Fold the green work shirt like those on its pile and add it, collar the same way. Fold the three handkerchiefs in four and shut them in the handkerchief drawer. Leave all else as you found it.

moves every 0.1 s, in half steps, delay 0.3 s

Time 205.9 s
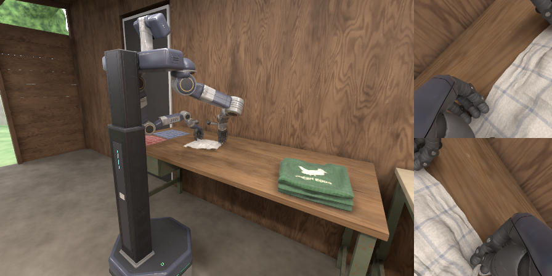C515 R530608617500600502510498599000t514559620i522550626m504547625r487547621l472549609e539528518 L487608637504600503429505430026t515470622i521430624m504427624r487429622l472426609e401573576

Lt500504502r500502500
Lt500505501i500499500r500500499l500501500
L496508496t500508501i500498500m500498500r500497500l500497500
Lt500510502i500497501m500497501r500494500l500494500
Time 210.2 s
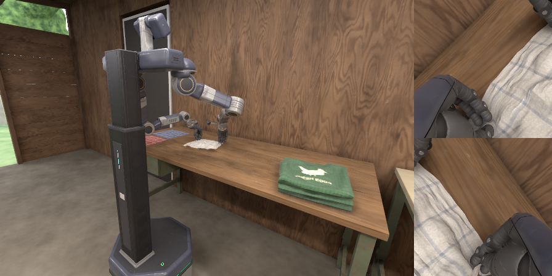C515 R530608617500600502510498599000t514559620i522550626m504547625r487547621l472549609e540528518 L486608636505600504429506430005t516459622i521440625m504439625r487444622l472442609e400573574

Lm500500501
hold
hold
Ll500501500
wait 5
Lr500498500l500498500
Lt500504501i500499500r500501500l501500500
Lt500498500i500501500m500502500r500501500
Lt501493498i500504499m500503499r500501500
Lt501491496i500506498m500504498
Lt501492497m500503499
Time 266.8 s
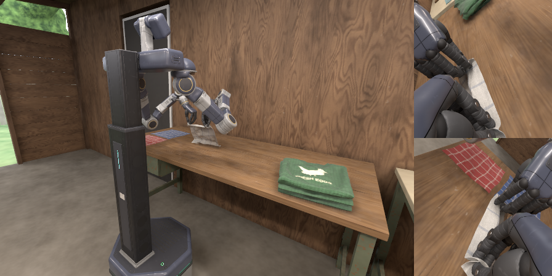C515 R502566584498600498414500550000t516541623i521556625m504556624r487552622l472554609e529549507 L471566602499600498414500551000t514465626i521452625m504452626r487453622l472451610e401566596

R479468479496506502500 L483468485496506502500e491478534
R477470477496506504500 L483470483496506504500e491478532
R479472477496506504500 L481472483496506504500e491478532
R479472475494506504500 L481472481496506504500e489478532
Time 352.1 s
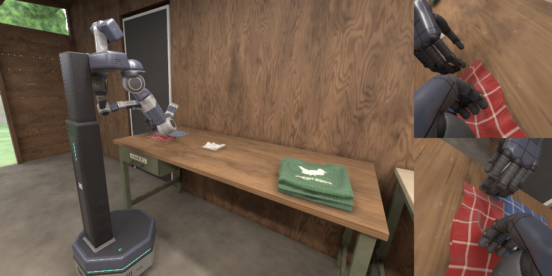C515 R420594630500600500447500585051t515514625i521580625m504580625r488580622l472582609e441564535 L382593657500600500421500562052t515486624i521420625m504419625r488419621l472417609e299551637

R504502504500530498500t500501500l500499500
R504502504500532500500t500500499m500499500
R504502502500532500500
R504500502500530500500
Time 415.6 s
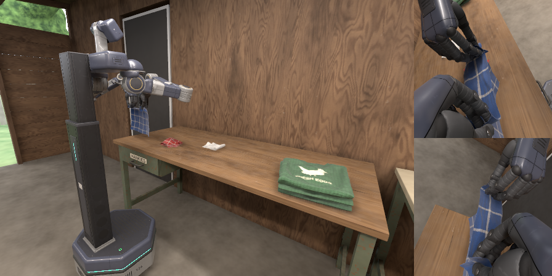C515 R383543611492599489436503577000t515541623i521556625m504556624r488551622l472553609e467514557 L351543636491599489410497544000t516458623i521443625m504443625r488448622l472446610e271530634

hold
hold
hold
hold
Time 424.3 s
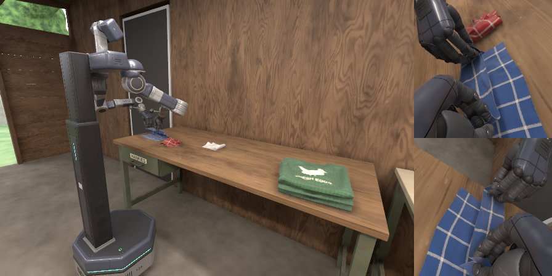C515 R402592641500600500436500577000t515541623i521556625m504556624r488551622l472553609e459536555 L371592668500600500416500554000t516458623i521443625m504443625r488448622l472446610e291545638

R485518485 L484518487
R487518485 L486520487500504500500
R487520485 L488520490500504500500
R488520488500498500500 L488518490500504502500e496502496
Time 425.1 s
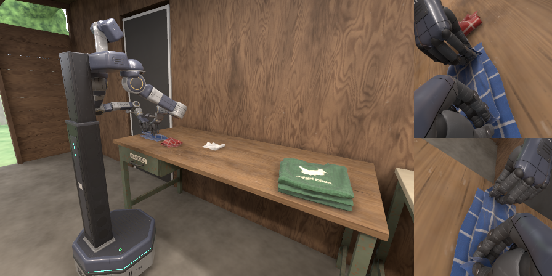C515 R395601636500600500435500576000t515541623i521556625m504556624r488551622l472553609e457540554 L365601663500600500419500558000t516458623i521443625m504443625r488448622l472446610e288549632

L494510494
R498502496 L498502496
hold
hold
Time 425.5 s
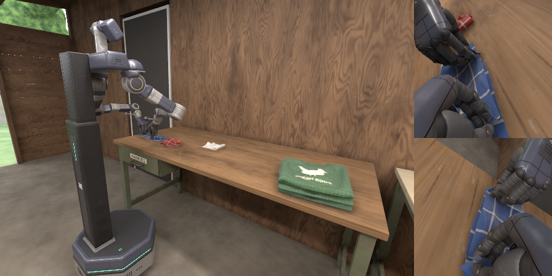C515 R393605634500600500434500576000t515541623i521556625m504556624r488551622l472553609e456543553 L363605662500600500420500560000t516458623i521443625m504443625r488448622l472446610e287550631

hold
R500510496 L500510498
R502518496 L500518498t500493498
R502514496t501503499i500496499m500499500r500502500l500502501 L498512498t500496499i499504499m500501500r500498500l500498500
R502504494t500496501i500501500m500503501r500507500l499507501 L498502500t499503500i499500500m500499500r500495500l500494500
R504502492t500492501i500505500m500505501r500509500l500507500 L498500502t499508501i500498500m500497500r500493500l500493500
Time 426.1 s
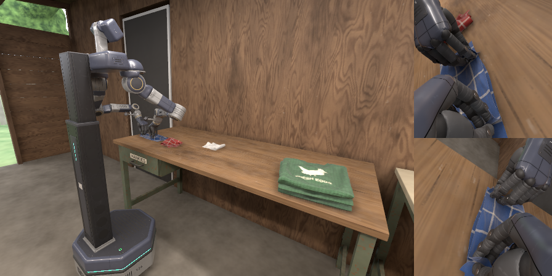C515 R393607634500600500434500576000t515541623i521556625m504556624r488551622l472553609e455544553 L363607662500600500420500560000t516458623i521443625m504443625r488448622l472446610e288551630

R506502494t500492501i500505500r500508500l500508500 L498502502t499509501i500496500m500496500r500493500l500494500
R504500494t500492501i500507500m500505500r500507500l500507500 L498502502i500496500l501495500
R502500494t500494501i500506500m500504500l500506500 L496500500t500504501i500495501m500497501r500496500l501496500
R502500494t500492500i500508500m500506500r500504500l500505500 L496500500
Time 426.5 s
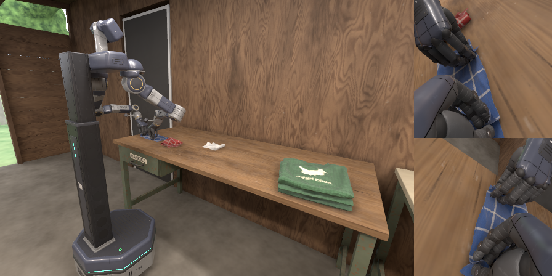C515 R393607633500600500435500576008t515536624i521559625m504559625r488559622l472559609e456544552 L363607662500600500420500560007t515463624i521441625m504441625r488442621l472440610e288551630

R504500494t500492500i500507500m500504500r500503500l501504500 L498500500t500503500i500495501m500498500r500498500l500498500
R504500494t500491500i500507500m500504500r500504500l501504500 L498502500t500502500i500495501m500498500
R502500494t500491500i499507500m500504500r500505500l500505500 L498502500t500503500i500494501m500497500r500498500l500498500
R502500494t500492500 Lm500497500
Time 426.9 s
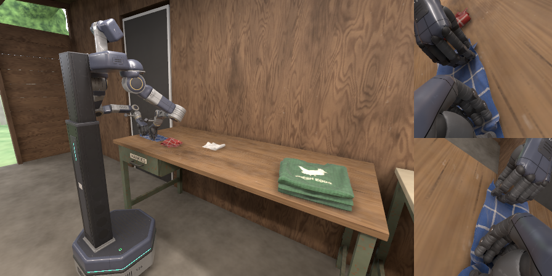C515 R394607632500600500434500576024t515528624i521568625m504566625r488566622l472568610e456544551 L362607662500600500420500560016t515469624i521438625m504437625r488437621l473435610e288551630

R504500494t500492500i500505500m500504500r500504500l500504500 L498502500t500502500i500493500m500497500r500497500l500497500
R504500494m500504500r500503500 Lm500499500
R502500494t500498500i500504500m500506500r500504500l500504500 L498500500t500502500i500493500m500499500r500498500l500498500
R502500494t500501501 L498500500i500494501m500499500
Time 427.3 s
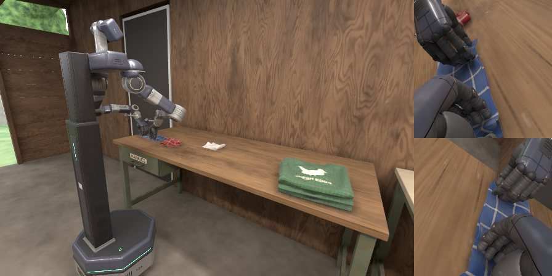C515 R395607632500600500434500576037t515519624i520574625m504569625r488570622l472572610e457544550 L362607663500600500420500560021t515471624i521436625m504435625r488435621l473433610e287551630

R504500494t500499501i500504501m500507501r500504500l500504500 Lt500503500i500495501m500497500r500498500l500498500
R504500494e504494500 L498500498
R504500494t500496500i501504500m500505500r500504500l500504500 L498500500t500503500i500495501m500497501r500497500l500497500
R504500494t500495500m500504500 L498502500m500499500r500498500
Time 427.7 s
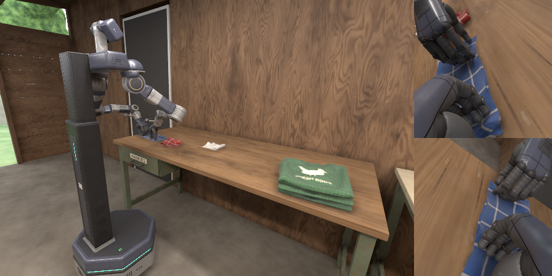C515 R396607631500600500434500576044t515517624i520578625m504575625r488575622l472577610e457544549 L361607663500600500420500560027t515473624i521430625m504433625r488433621l473431610e287551630

R502500494t500494500i500504500m500505500r500504500l500504500 Lt501502500m500498500r500498500l500498500
R502500494t500495500m500504500 L498502498i501497500
R504500494t500494499m500505500r500504500l500504500 L498502500t500502500i501496500m500498500r500498500l500498500
Rt500497500m500504500 L498502500t500502500
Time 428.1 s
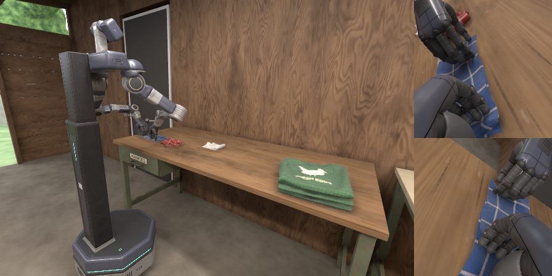C515 R396607630500600500434500576053t515514625i521582625m504581625r488579622l472581610e458544548 L361607664500600500420500560032t514476624i521428626m504430625r488430622l473428610e287551630

R502500494t500498500i500502500m500506500r500504500l500504500 Lt500503500i500496500m500498500r500498500l500497500
R504500494 L496502498m500498500r500498500
R504500494m500503500
Rl500501499 L498500498m500499500
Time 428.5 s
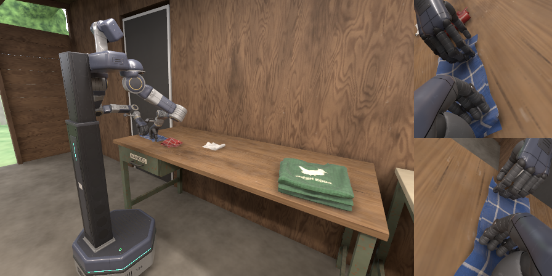C515 R397607629500600500434500576062t515508624i521585626m504586625r488583622l472586610e458544547 L361607664500600500420501560036t515478624i521426625m504428625r488428622l473426610e287551630

R500498498m500499501l501500500 Li500500501
R500490498i500499500 L500492498
R500480498m500498500l500499500 L500480498
R500466498i500499500m500497500l500499500 L500466498i500502500
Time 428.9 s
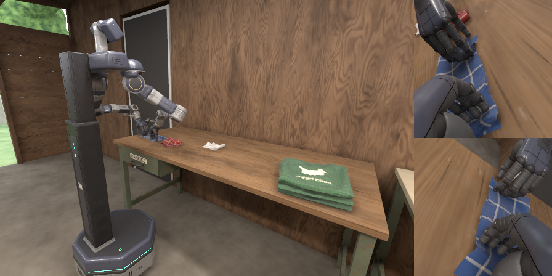C515 R398607629500600500434500576065t515508624i521587626m504589625r488585622l472589609e459544546 L360607664500600500420500560040t515480624i521424625m504426625r488426622l473424610e287551630

R500456498i500499500 L500454496m500501500e492482512
R500444496 L500444496i500502499e489478516
R500440496 L500440496e491480516
R500460498 L500460498
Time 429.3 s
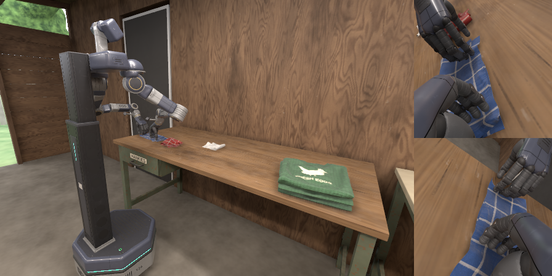C515 R398602629500600500434500576064t515508624i521586626m504586626r488585622l473588609e460541547 L360602664500600500420500560040t515480624i521425626m504426625r488426622l473424610e286548631

hold
hold
hold
hold
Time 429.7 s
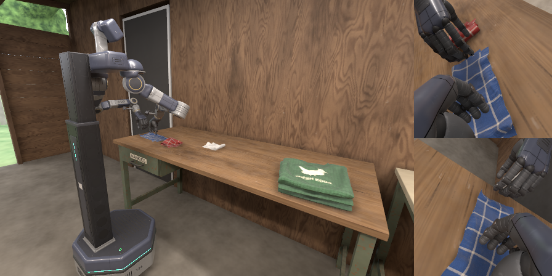C515 R398593628500600500435500576063t515508624i521586626m504586626r488585622l473588609e462538548 L360593664500600500420500560038t515480624i521427625m504427625r488426622l473424610e284546633

R498498506t500501500 L490492502500488500500t500499500
R493498516500498500500r500499500l500499500 L480484507500474500500r500501500l500501500
R491500520500496500500t500505500i500498500m500498500 L476480511502468500500t500495499i500502500m500501500
R493500520502496500500t500502500l500499500 L476480511500468500500t500499500i500499500m500499500
R495500520502496500500t500504500i500498500 L476482511500470500500t500501500i500501500m500501500
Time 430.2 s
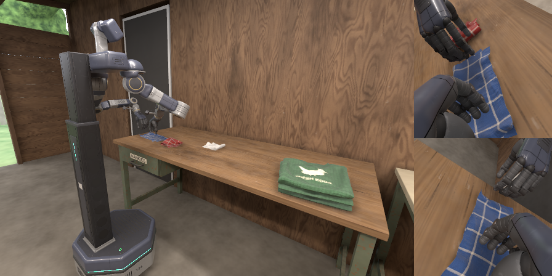C515 R397593630500600500434500575063t515508624i521586626m504586626r488585622l473588609e461538550 L358592665500600500416500555038t515479624i521427625m504427625r488426622l473424610e282546630

R495500518500496500500t499500500i500501500r500499500l500499500e493488524 L478482509500470500500t500501500i500499500m500500501
R495500518500496500500t500499500i500499500m500499500e493488524 L478480509500470500500t500501500i500501500m500501500
R493500518t500501500r500498500l500499500e489496520 L476480509500470500500i500499500r500501500
R493498518502496500500t501500500i500498500r500499500 L476482509500468500500t500496500i500502500m500502499
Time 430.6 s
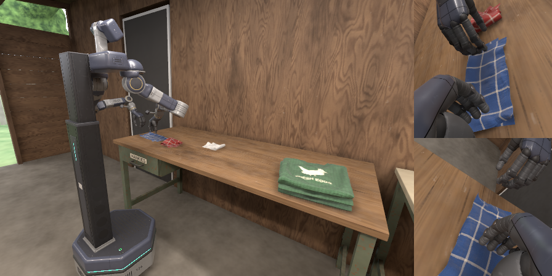C515 R395593635500600500432500573057t515512624i521584626m504584626r488584622l473586609e459537554 L352587668500600500405500531036t515478624i521427625m504427625r488427622l472425610e277548624

R493498518i501500500r500499500l500499500 L476482509502468500500t500499500m500501500l500501500e483500477
R493502520500498500500i500499500m500499500 L480482503502470496500t500497500m500501500e485504471
R491506520500496500500t500501500r500499500l500499500 L484484497502470492500t500501500r500501500l500502500
R491506518t500505500i500497500m500498500r500499500 L488486496502468492500
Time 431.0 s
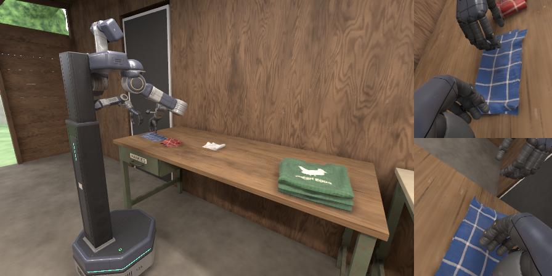C515 R394593639500600500430500571056t515512624i521583626m504583626r488583622l473585609e457536559 L348584671500600500400500510034t515477624i521428625m504428625r488428622l472425610e273548618

R491504518502498500500t500502500i500498500r500498500l500499500 L488486496502468492500i500499500
R491504518500498500500t500504500i500498500m500498500r500499500 L486486495502470490500t500496500i500501500m500501500
R491506518500498500500t499501500r500499500l500499500 L486486493502470490500t500499500r500501500
R491506520502498500500t499499500r500499500 L488484496502470492500t500497500i500502500
